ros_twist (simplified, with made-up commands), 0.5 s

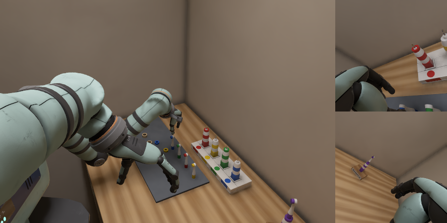R 342 33 1205, 0 0 -100, 100 0 0, 81, tips 13 -10 103, 18 89 104, 3 90 105. L 354 557 944, 0 1 -100, -36 -93 -1, 20, tips 13 -17 104, 13 -62 106, 5 -37 62. Base. Camera 423 -310 1586, -10 84 -54, 99 10 -2

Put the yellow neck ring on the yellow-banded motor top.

right_twist: {linear: {x: 0.000, y: 0.000, z: 0.000}, angular: {x: 0.00, y: 0.00, z: 0.00}}
right_gripper: {position: 0.081}
right_thumb: {thumb_x: 0.000, thumb_y: 0.000, thumb_z: 0.000}
right_index: {index_x: 0.000, index_y: 0.000, index_z: 0.000}
right_middle: {middle_x: 0.000, middle_y: 0.000, middle_z: 0.000}
left_twist: {linear: {x: -0.075, y: 0.030, z: -0.134}, angular: {x: 0.00, y: 0.00, z: 0.63}}
left_gripper: {position: 0.019}
left_thumb: {thumb_x: 0.000, thumb_y: 0.000, thumb_z: 0.000}
left_index: {index_x: 0.000, index_y: 0.000, index_z: 0.000}
left_middle: {middle_x: 0.000, middle_y: 0.000, middle_z: 0.000}
cmd_vel: {linear: {x: 0.000, y: 0.000}, angular: {z: 0.000}}
